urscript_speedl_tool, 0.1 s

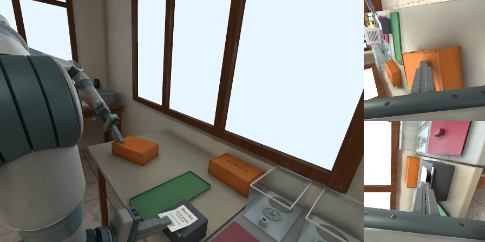R -15 458 405, 73 30 61, -23 95 -19, 0. L -335 465 964, 63 58 -51, -51 81 29, 0. Base. Camera 556, 2 31 95, 100 -7 0

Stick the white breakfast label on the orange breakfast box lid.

speedl(in_tool([0.001, -0.117, -0.010, 0.00, 0.00, 0.00]), a=5) # right
rq_move(255) # right
speedl(in_tool([0.000, 0.000, 0.000, 0.00, 0.00, 0.00]), a=5) # left
rq_move(255) # left
set_base([0.000, 0.000, 0.00])
